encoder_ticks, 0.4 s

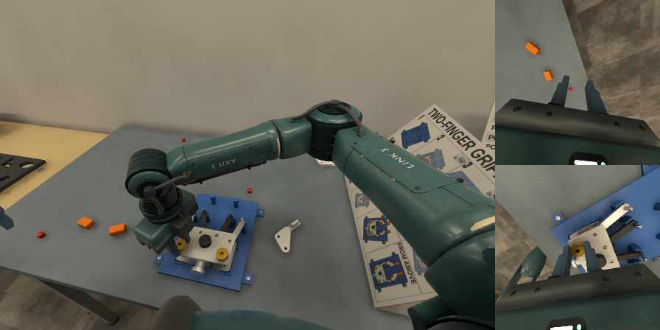R joints 87 7 -95 99 -94 85 46, 369 51 66, 0 0 -100, 72 -69 0, 24. L joints 97 69 -88 105 -85 97 -115, 430 349 170, 0 0 -100, -48 88 0, 31. Torso joints 345. Base. Head -17 40. Camera 110 -25 483, 73 -22 -64, -29 -96 0
3039,2130,963,3174,981,3011,2570,24,3157,2831,1041,3243,1080,3157,741,31,345,0,0,2048,1856,2505

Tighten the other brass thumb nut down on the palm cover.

3025,2131,976,3173,968,3025,3194,15,3157,2830,1042,3242,1081,3158,740,31,345,0,0,2048,1858,2505
